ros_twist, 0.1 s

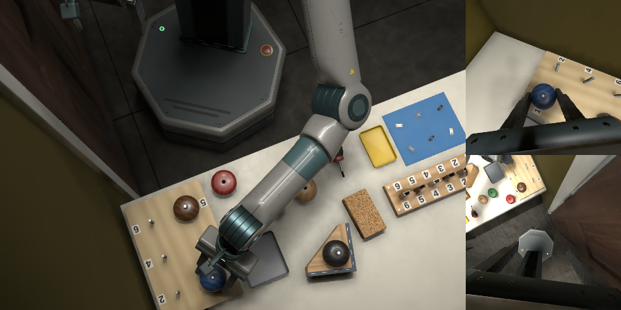R 355 -69 427, 0 0 -100, 0 -100 0, 128. L 772 224 59, 40 -16 -90, -36 -93 1, 64. Camera 785 283 1404, -23 -6 -97, -22 98 -1

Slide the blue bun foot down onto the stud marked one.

right_twist: {linear: {x: 0.000, y: 0.000, z: 0.000}, angular: {x: 0.00, y: 0.00, z: 0.00}}
right_gripper: {position: 0.128}
left_twist: {linear: {x: -0.001, y: 0.001, z: -0.037}, angular: {x: 0.00, y: 0.00, z: 0.00}}
left_gripper: {position: 0.054}
